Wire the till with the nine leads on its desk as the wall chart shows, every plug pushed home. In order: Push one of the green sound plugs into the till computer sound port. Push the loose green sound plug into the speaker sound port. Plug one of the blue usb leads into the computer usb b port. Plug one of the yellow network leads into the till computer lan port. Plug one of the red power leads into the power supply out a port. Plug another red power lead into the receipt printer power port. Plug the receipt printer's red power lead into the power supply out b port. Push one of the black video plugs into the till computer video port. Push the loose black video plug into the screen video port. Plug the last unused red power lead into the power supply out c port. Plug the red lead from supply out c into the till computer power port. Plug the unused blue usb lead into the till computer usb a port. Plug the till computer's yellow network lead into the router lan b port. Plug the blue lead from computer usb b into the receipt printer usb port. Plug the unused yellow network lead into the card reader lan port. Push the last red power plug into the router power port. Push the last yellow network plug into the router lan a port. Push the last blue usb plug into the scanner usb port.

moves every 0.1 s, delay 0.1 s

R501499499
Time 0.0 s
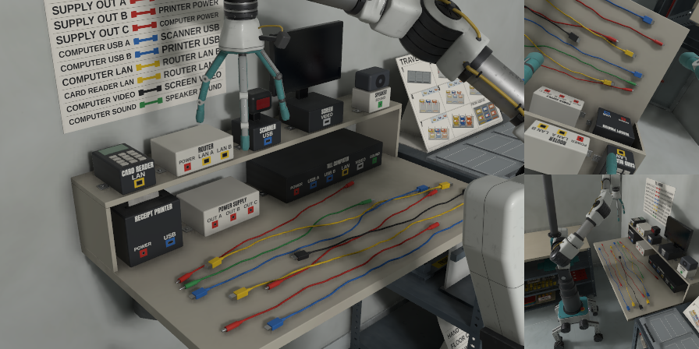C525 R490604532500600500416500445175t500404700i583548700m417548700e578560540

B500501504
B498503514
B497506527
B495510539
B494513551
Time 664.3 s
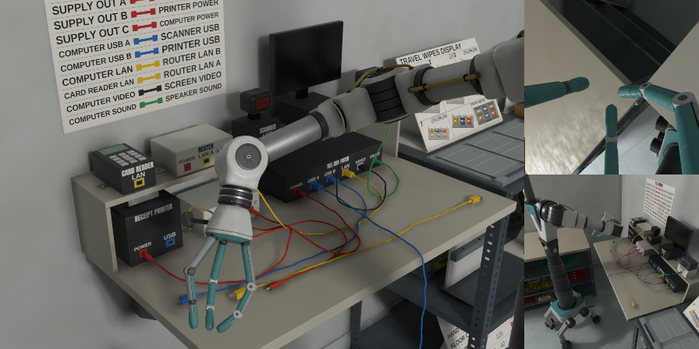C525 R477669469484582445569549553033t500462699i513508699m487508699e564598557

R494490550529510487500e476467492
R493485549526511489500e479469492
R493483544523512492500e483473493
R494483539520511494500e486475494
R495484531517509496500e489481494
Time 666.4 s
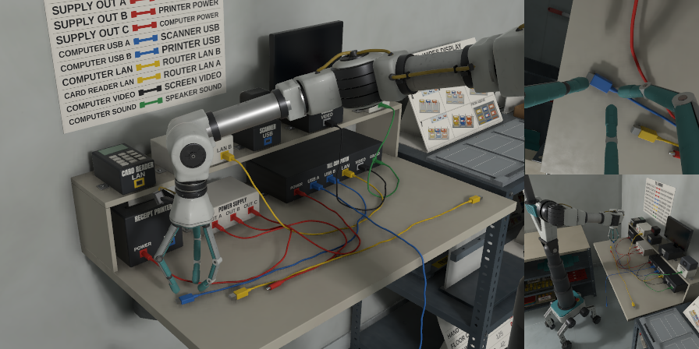C525 R465682515498600498588503547033t500462699i513508699m487508699e547586546

hold
hold
hold
R500502499
R499505500
R499508499
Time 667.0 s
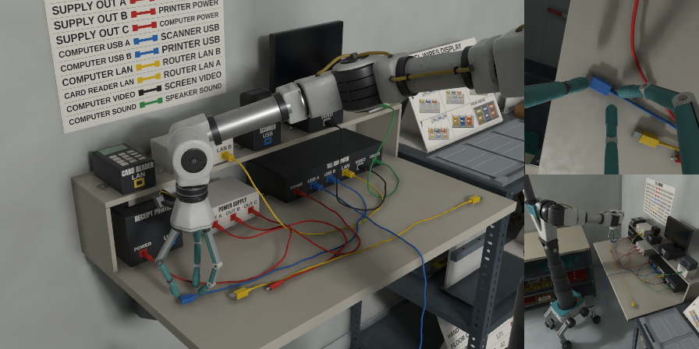C525 R464684515497600499588503547033t500462699i513508699m487508699e548588546

R500507499
R500506498
R501505499
hold
Rt500500501
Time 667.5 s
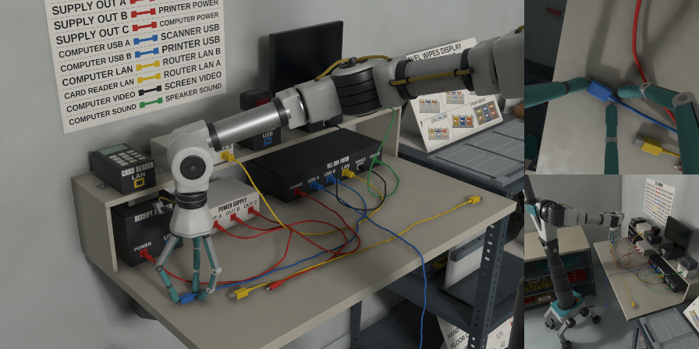C525 R464687515497600499588503547034t500462699i513508699m487508699e547589544

Rt500501501
Rt500502501
Rt500503500
Ri494496500m506497500
Rt500503499
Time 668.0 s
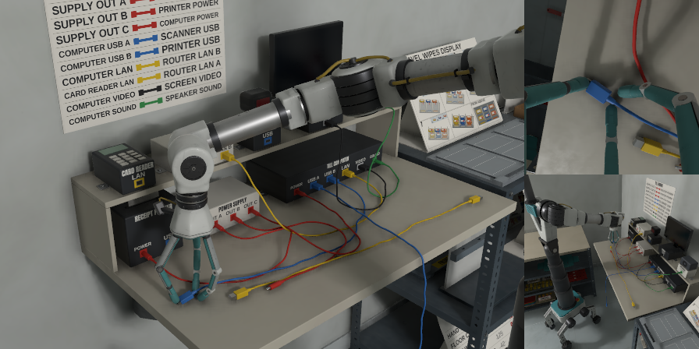C525 R464688515497600499588503547033t500462700i513508699m487507699e547589544

Rt500502499i495497500
Rt500501499
Rt500499499
Rt500498500
Rt500497501
Rt500498502
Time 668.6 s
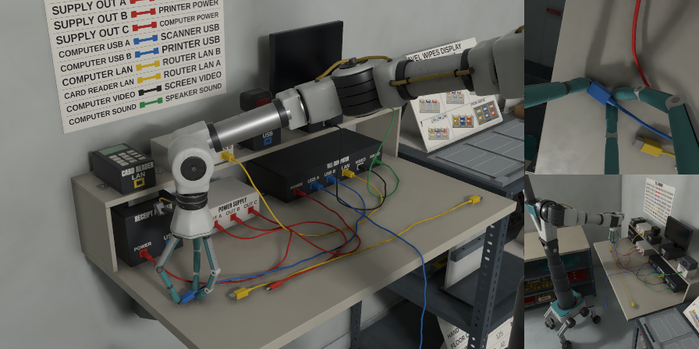C525 R464688515497600499588503547024t500462699i508504700m492505699e547590544

Rt500499502
Rt500501501
Rt500504500
Rt500505498
Rt500506497
Rt500505497
Rt500500499
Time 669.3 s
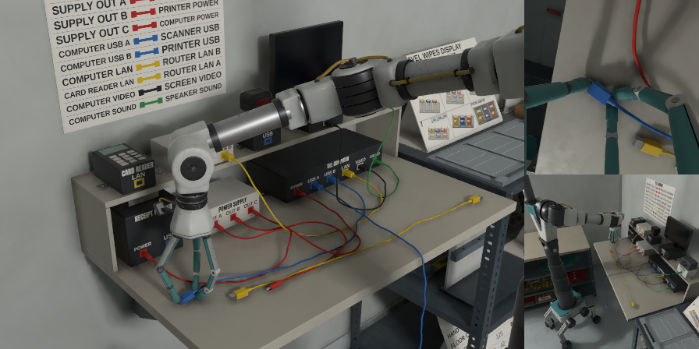C525 R464688515497600499588503547023t500465699i507505700m492505699e547590544

R502498499498500503500t500497501i501498500m500499501
R503497499496500507500t500495502m500498501
R504497501493500513500
R505497502491500517500t500499501i499500500m500500499
R506497502490500519500t500501500i499501500
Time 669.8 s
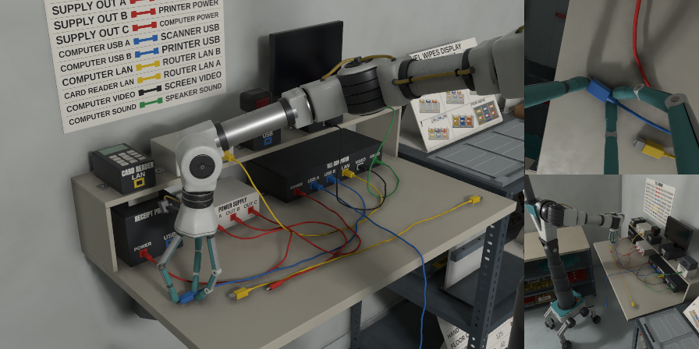C525 R464687515490599495588511546026t500460700i508503700m492504700e552590550

R506497501489500520500t500502500
R505497501489500520500
R505498501489500520500
R505498501489500520500
R505499501489500520500
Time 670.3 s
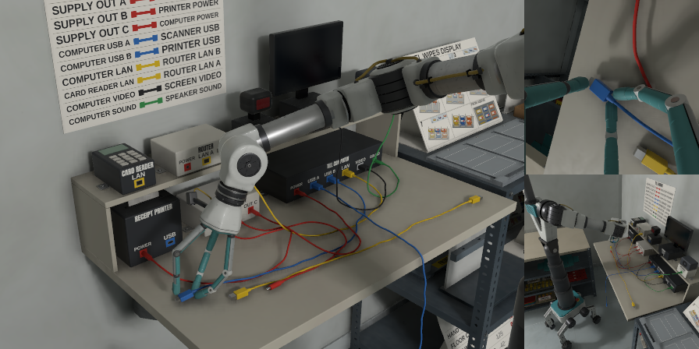C525 R464686515461590480580544542025t500462700i508504700m492504699e571595564

R505499501489500520500
R505499500489500520500
R505499499489499520500
R505500499489500520500
R503500500489500521500
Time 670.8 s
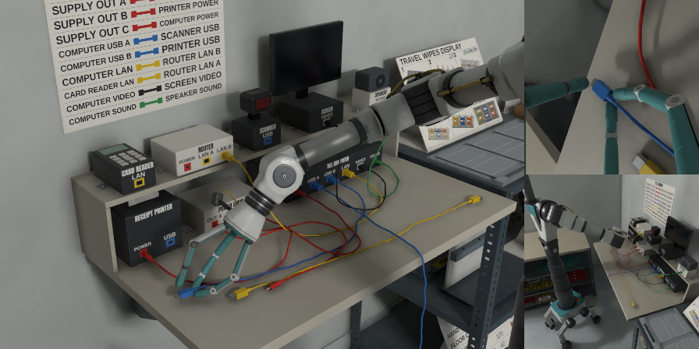C525 R465685515436568465560573532025t500462700i508504700m492504699e593608568

R503501501490501521500
R503502502490501521500
R504502503490501520500
R504502503493501514500
hold
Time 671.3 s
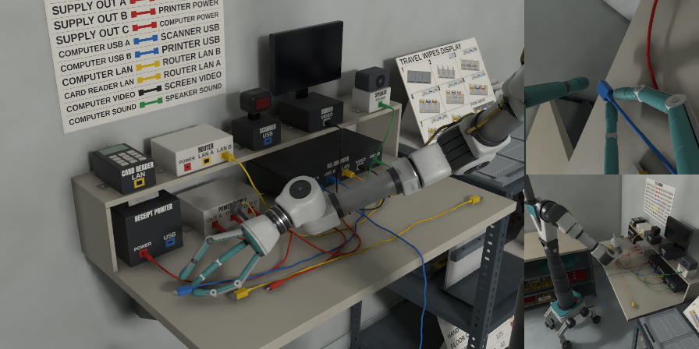C525 R464684515420541456536591519025t500462700i508504700m492504699e610633551

hold
hold
hold
hold
hold
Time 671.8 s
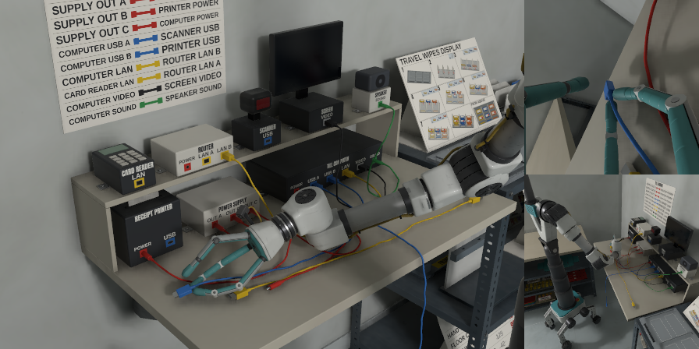C525 R465684516418537456532593517025t500462700i508504700m492504699e611635548

R500498498
R500498497
hold
hold
hold
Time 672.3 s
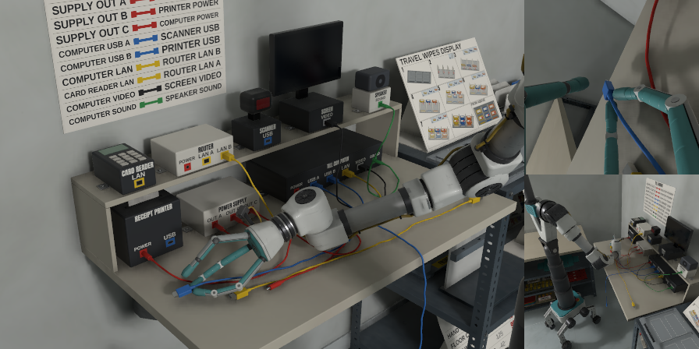C525 R465684515418537456532593517025t500462700i508504700m492504699e611635548

Rt500503500
Rt500506501
Rt500506501
Rt500507501
Rt500508500
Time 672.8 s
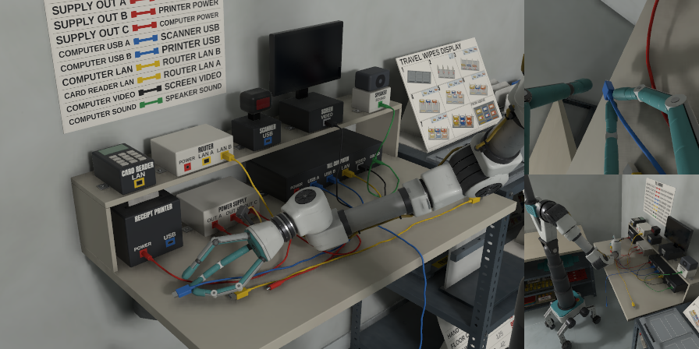C525 R465684515418536456532593517021t500467701i508504700m492504699e611635548

Rt500508500
Rt500509500
Rt500509499
Rt500509499
Rt500508499
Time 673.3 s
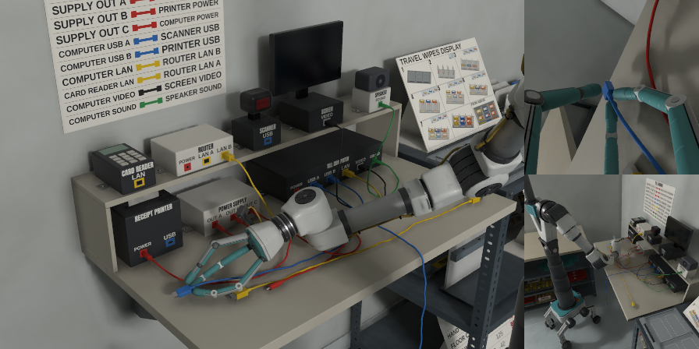C525 R465684515418536456532593517012t500481701i508504700m492504699e611635548

hold
hold
hold
hold
hold
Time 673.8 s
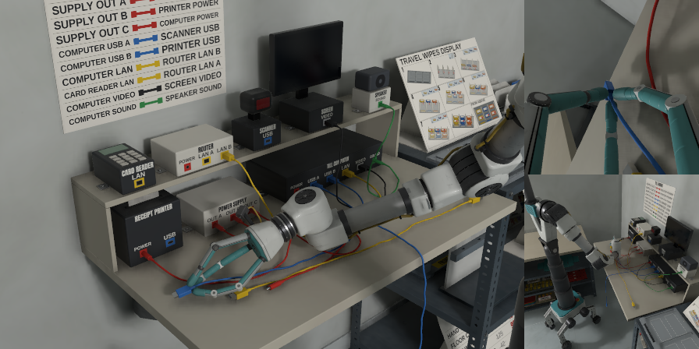C525 R465684515418536456532593517007t500489700i508504700m492504699e611635548

hold
R501499500
hold
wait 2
Rt500503500i498499500m502499500
hold
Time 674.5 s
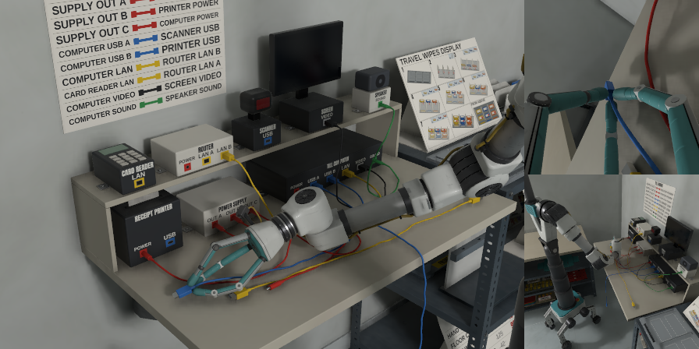C525 R465684515418537456532593517007t500489700i508504700m492504699e611635548

Rm502499500
Rt500502499i497498499m504498500
Rt500503499i495497498m505497500
Rt500504498i494497497m506496499
Ri493496497m507495498
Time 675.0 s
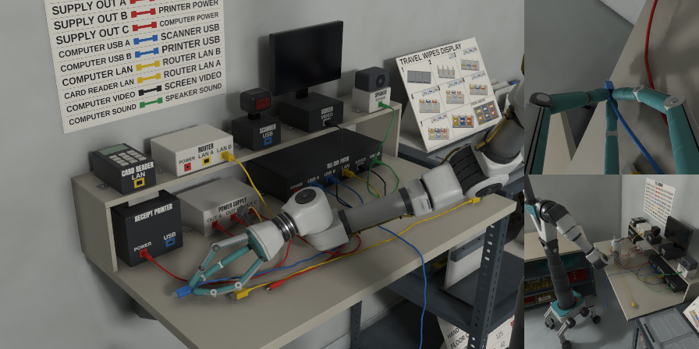C525 R465684515418537456532593517004t500491700i507504700m494504701e611635548

Rt500505498i492496496m507495496
Ri491496497
hold
hold
R502490499
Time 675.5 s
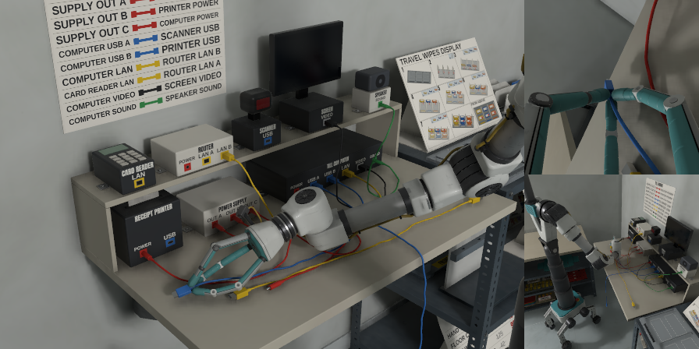C525 R465684515418537456532593517003t500491699i506503700m494503700e611635548

R505483500
R510478504
R515479507
R517483508
R515488506
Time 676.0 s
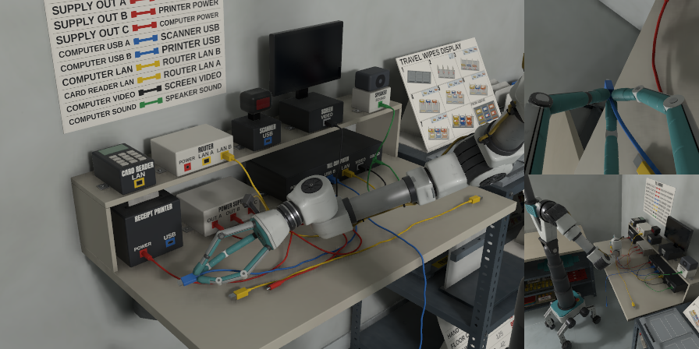C525 R468677517418537456532593517003t500491699i506503700m494503700e615632553

R509493503
hold
hold
hold
R501498499498505500500
R501499499496510499500
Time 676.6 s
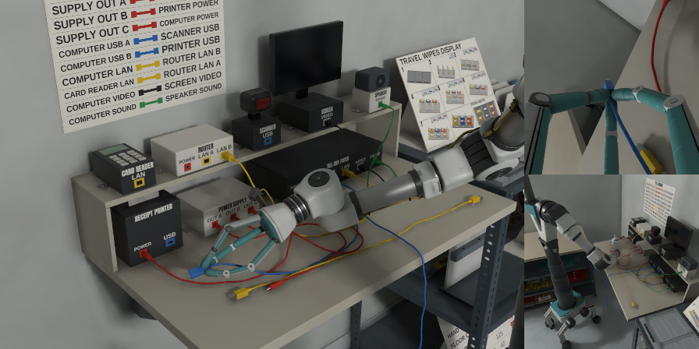C525 R471675519418536456532593517003t500491699i506503700m494503700e619629556

R501499499494515498500
R501499498493518498500
R500498498492521497500
R499498498492521497500
R499497499492522497500e487481518
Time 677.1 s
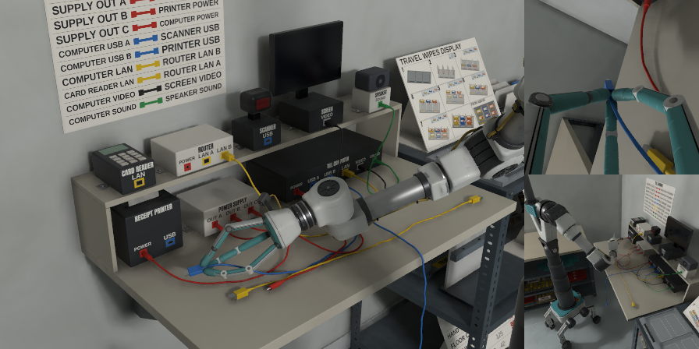C525 R471675520411536472537593501003t500491699i506503700m494503700e620628558

R499499499492521497500
R501500499492522497500
R500499500493522497500
R498499501493522497500
R497498503494522497500
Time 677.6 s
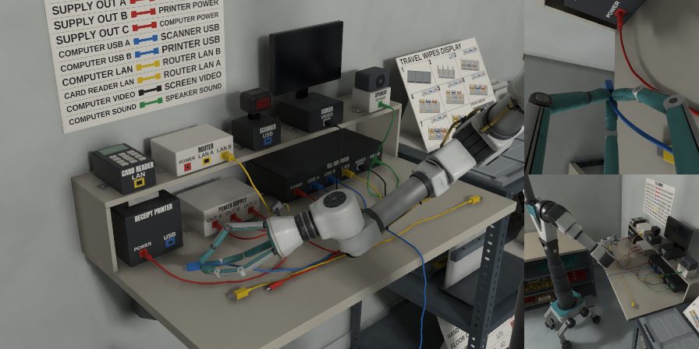C525 R470675522407538500537590475003t500491699i506503700m494503700e614625560

R495498505495523497500
R494498508496523497500e482515482
R492498512498523498500
R491498515499523498500
R490498516499524498500
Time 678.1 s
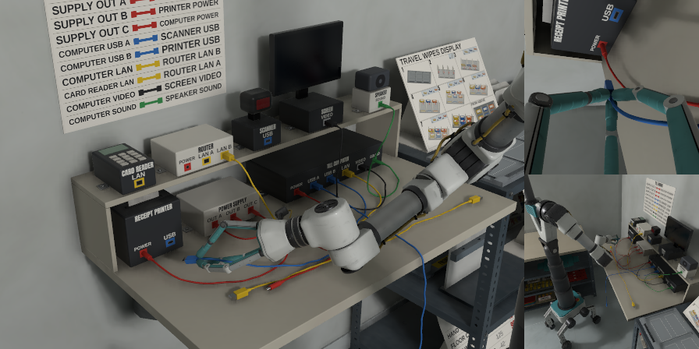C525 R467675528414542528528586457003t500491699i506503700m494503700e606632551

R490497516499524498500
R489497517500523498500
R488499517500521498500
R487504518500517499500
R486510519500513499500
